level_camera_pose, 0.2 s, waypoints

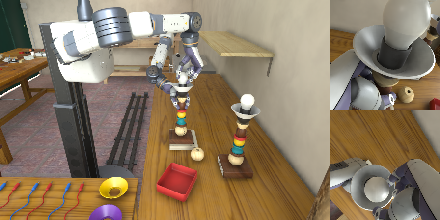R 80 282 862, -48 87 -15, 82 50 26, 22, tips 15 21 124, 15 73 126, 6 43 74, -10 40 66, -22 39 60. L 79 410 857, 14 58 -80, -98 0 -17, 10, tips 16 -29 124, 16 -65 125, 7 -45 63, -10 -43 56, -22 -42 51. Base. Camera 588, 0 45 89, 100 -1 0
R520570466452587485582550526022t500500500i500500500m500500500r500500500l500500500 L520603464514558420402500483010t500500500i500500500m500500500r500500500l500500500 B500500500

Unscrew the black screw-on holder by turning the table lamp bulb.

R520570466452587485582550527037t500490500i501511499 L520602465515558420402500482000t499498500i500503499m500501503r500501502l501501502
